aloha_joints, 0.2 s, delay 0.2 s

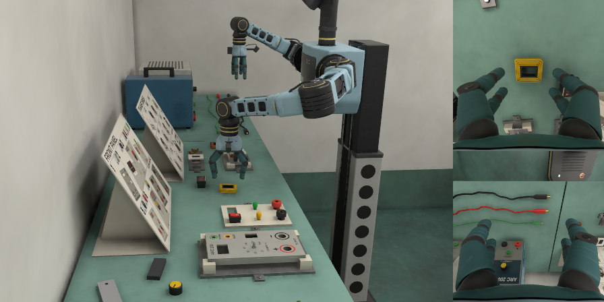R joints -64 77 90 119 97 -115 -73, 312 -455 267, 0 0 -100, 0 100 0, 112, tips 19 -66 131, 19 66 131, -19 66 131, -19 -66 131. L joints 81 64 -96 111 -99 78 40, 437 268 61, 0 0 -100, 99 -14 0, 73, tips 19 45 131, 19 -44 131, -19 -44 131, -19 44 131. Torso joints 734. Base. Camera 608 1778 635, -10 -94 -31, -99 11 1
[1.419, 1.116, -1.677, 1.930, -1.726, 1.364, 0.695, 0.65, 0.019, 0.045, 0.131, 0.019, -0.044, 0.131, -0.019, -0.044, 0.131, -0.019, 0.044, 0.131, -1.115, 1.346, 1.564, 2.069, 1.701, -2.002, -1.269, 1.00, 0.019, -0.066, 0.131, 0.019, 0.066, 0.131, -0.019, 0.066, 0.131, -0.019, -0.066, 0.131, 0.734, 0.000, 0.000, 0.000]

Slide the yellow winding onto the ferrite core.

[1.394, 1.106, -1.689, 1.917, -1.747, 1.335, 0.698, 0.65, 0.019, 0.045, 0.131, 0.019, -0.044, 0.131, -0.019, -0.045, 0.131, -0.019, 0.044, 0.131, -1.115, 1.347, 1.564, 2.069, 1.701, -2.002, -1.269, 1.00, 0.019, -0.066, 0.131, 0.019, 0.066, 0.131, -0.019, 0.066, 0.131, -0.019, -0.066, 0.131, 0.734, 0.000, 0.000, 0.000]
